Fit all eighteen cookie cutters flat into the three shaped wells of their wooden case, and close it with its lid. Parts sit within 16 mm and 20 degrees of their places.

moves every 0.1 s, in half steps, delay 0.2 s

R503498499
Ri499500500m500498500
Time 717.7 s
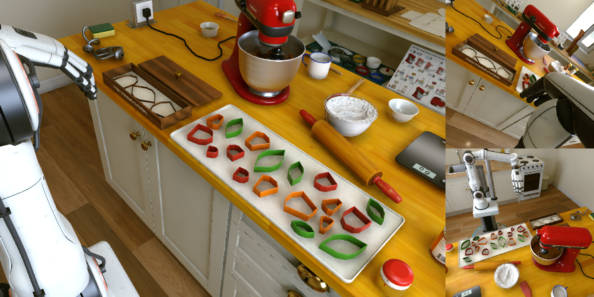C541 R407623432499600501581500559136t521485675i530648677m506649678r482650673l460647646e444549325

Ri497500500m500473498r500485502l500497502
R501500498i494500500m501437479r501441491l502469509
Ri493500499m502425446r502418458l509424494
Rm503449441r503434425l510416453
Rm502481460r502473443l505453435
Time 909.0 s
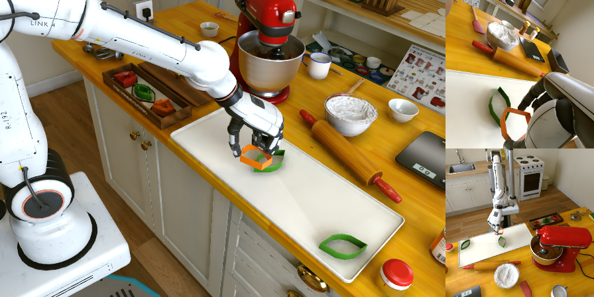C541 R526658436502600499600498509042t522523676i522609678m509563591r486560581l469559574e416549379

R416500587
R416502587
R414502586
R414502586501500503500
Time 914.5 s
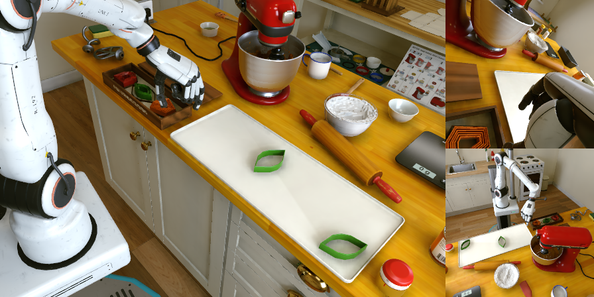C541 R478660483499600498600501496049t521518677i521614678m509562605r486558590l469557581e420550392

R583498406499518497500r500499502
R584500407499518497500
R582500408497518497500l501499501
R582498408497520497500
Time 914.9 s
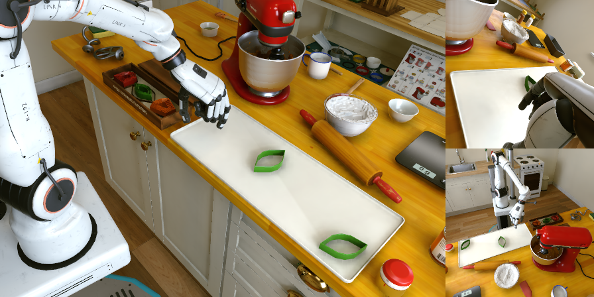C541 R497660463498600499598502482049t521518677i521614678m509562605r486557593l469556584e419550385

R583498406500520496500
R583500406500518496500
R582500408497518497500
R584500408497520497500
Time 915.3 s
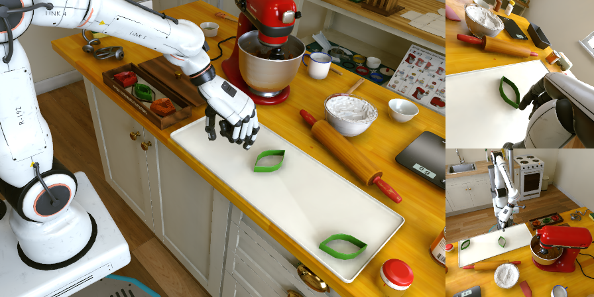C541 R515660443498600500595502468049t521518677i521614678m509562605r486557594l470555585e420550383

R584500408497520497500
R582500408498518495500
R581500410498518495500
R581500410499518497500
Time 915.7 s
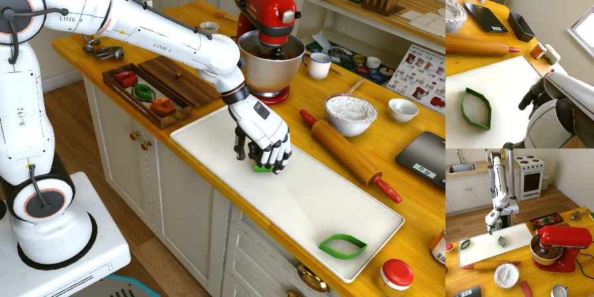C541 R534660423498600500589502455049t521518677i521614678m509562605r486557594l470555585e426550385

R584500408499520497500
R584500407498520495500
R582502408497518497500
R581508410497518497500
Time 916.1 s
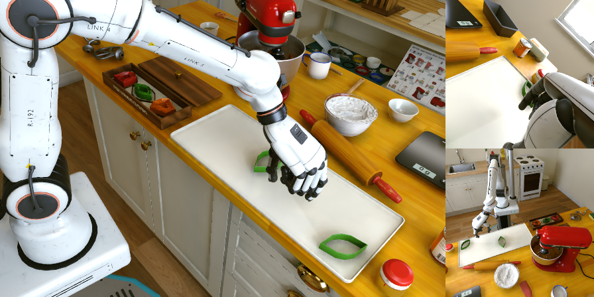C541 R552660404498600501582502443049t521518677i521614678m509562605r486557594l470555585e436552386

R576518416498518495500
R569524424498516495500
R551526443497512497500
R533524461497508497500
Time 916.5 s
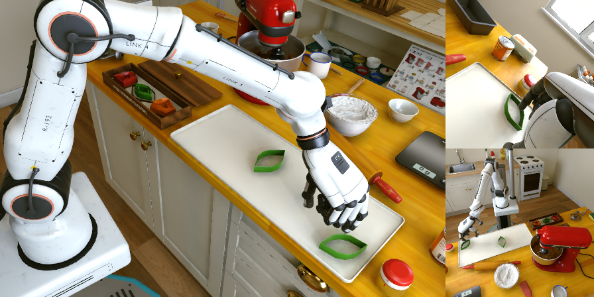C541 R570662385498600501574502433049t521518677i521614678m509562605r486557594l470555585e451557385

R516516483
R504508495
hold
hold
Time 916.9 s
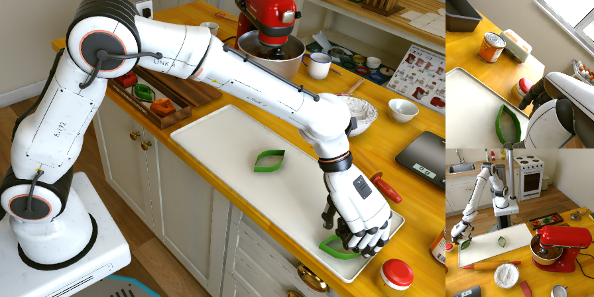C541 R579667376499600500570501428049t521518677i521614678m509562605r486557594l470555585e460561384

hold
hold
hold
R497498501
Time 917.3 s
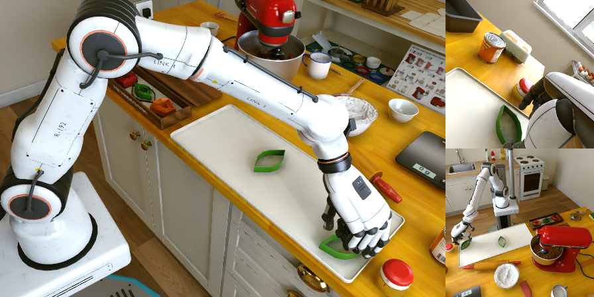C541 R579668376500600500570500428049t521518677i521614678m509562605r486557594l470555585e460561384

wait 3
R496498500t500503500i500497500r500500499
R495498502500502500500t500507500i500494500m500500496r500500496l500501497
R497500501t500503500i500498500m499500500r500500499l500501500
R500504500t500499500i500502500m500500502r500500501l500500501
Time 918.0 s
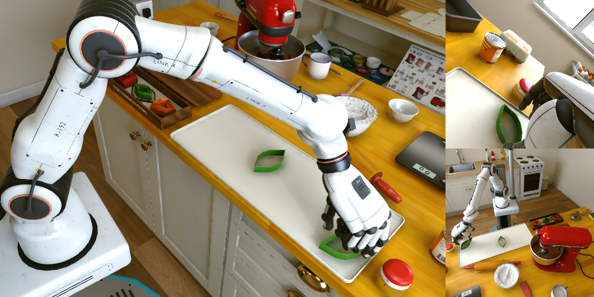C541 R579668376500600500570500428046t521519677i521613678m509562605r486557594l470555584e459561384

R498510499t500497500
R498514499
R498518499
R496518499
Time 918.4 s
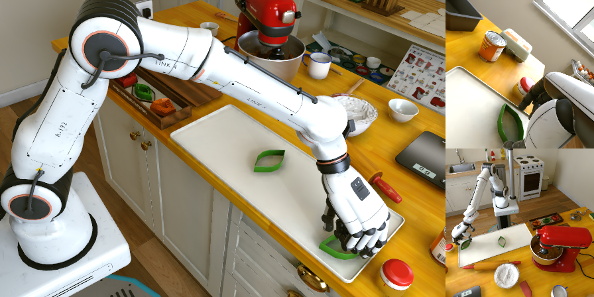C541 R579669376500600500569500428046t521520677i521613678m509562606r486557594l470556584e460562384

R496514500
R497506501
hold
R498498499
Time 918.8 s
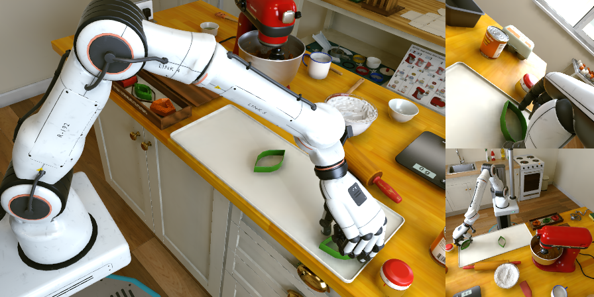C541 R579673376500600500569500428046t521520677i521613678m509562606r486557594l470556584e462562385

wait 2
Rt500507500i500495500
hold
Rt500506500i500495500
Rt500500499i500499500
Rt500503500i500496500m500500498r500500499l501500499
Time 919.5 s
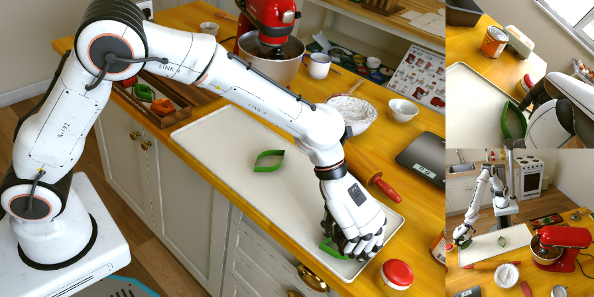C541 R579673376500600500569500428039t521525677i521609678m509562606r486557594l470556584e462563385

Rt500506499i500494499m500499495r500500496l501501496
R498494499
R498490499t501507499i501493499m500500495r500500496l501501496
R498478499m500500495r500500496l500501497
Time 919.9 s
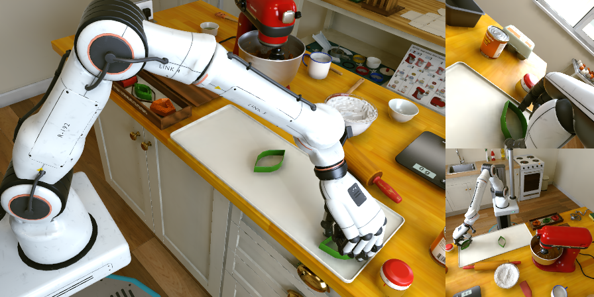C541 R579673376500600500569500428038t521525676i521608678m509561602r486557591l470556582e462563385

R497462501m500500496r500500496l500501497
R490450509500496500500m500500496r500501496l500501497
R476446523500490500500m500500496r499501496l500501497
R457452543500480500500
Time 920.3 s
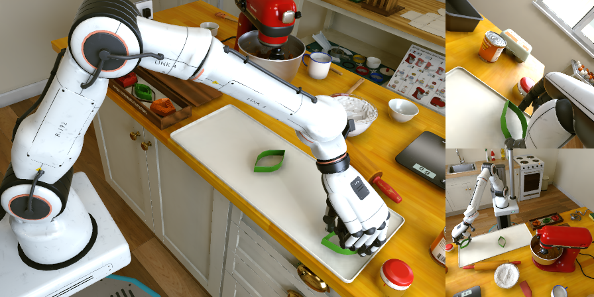C541 R578667377500600500569500428038t522526676i522608678m509561596r486557586l470558578e460561384

R437466566500470500500m500501497r499502498l500500498
R424482582501464503500
R417492590501460503500
R414496591502458501500
